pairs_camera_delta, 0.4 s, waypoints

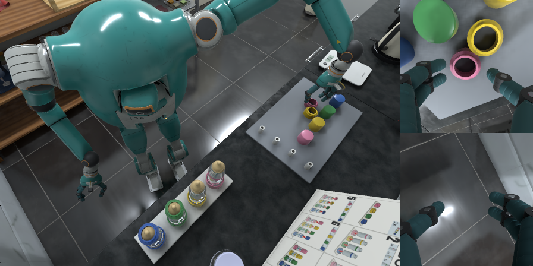R -537 313 1042, -22 84 49, -89 3 -45, 61, tips 0 -39 145, 12 39 146, -12 39 146. L 493 -149 895, -2 51 86, -97 18 -13, 56, tips 0 37 146, 12 -36 146, -12 -36 147. Base. Camera 1536, 3 -51 -86

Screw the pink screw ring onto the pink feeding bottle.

R: position x=+0 y=+0 z=+0 grip=-1 thumb thumb_x=+0 thumb_y=+0 thumb_z=+0 index index_x=+0 index_y=+0 index_z=+0 middle middle_x=+0 middle_y=+0 middle_z=+0 | L: position x=-2 y=+16 z=+28 grip=-1 thumb thumb_x=+0 thumb_y=+0 thumb_z=+0 index index_x=+0 index_y=+0 index_z=+0 middle middle_x=+0 middle_y=+0 middle_z=+0 | base forward=+0 left=+0 turn_left=+0.0
